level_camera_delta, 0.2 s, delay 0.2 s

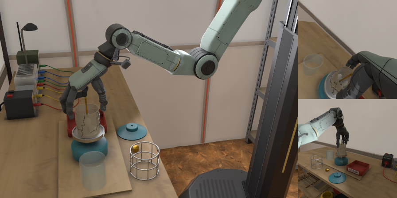R -193 510 896, 0 100 0, -91 0 -41, 90, tips 20 2 149, 31 110 150, 8 110 150, -13 48 79. Base. Camera 698, 1 46 89, 100 -2 0

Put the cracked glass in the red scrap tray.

R500503500500500500498t500501500i500498500m500497500r500500500 B500500500
